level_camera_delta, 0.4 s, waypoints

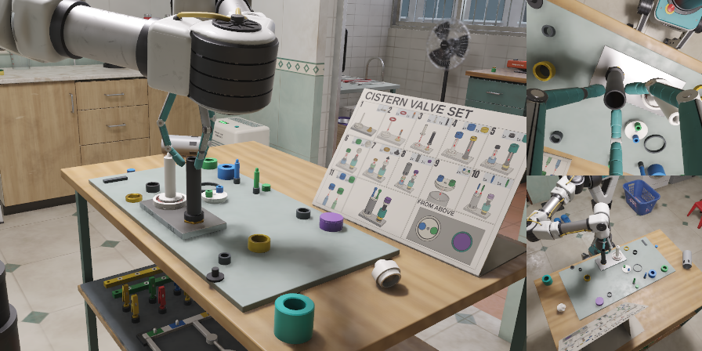R -125 287 959, 0 100 -1, -50 1 87, 31, tips 0 -20 198, 19 11 199, -18 14 199. Base. Camera 1240, 1 31 95, 100 -3 0

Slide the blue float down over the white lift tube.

R504467530500471500546t500475501i520512500m479509500 B500500500
